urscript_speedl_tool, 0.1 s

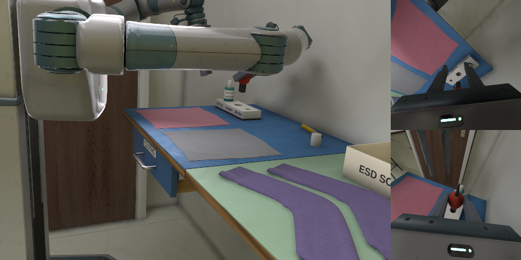R 175 185 1381, -52 55 65, 78 0 62, 43. L 48 179 1424, 25 97 -8, 29 0 96, 52. Base. Camera 1139, 1 27 96, 100 -6 0

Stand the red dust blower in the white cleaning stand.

speedl(in_tool([-0.009, 0.012, 0.036, -0.01, 0.02, -0.02]), a=5) # right
rq_move(175) # right
speedl(in_tool([0.000, 0.000, 0.000, 0.00, 0.00, 0.00]), a=5) # left
rq_move(152) # left
set_base([0.000, 0.000, 0.00])
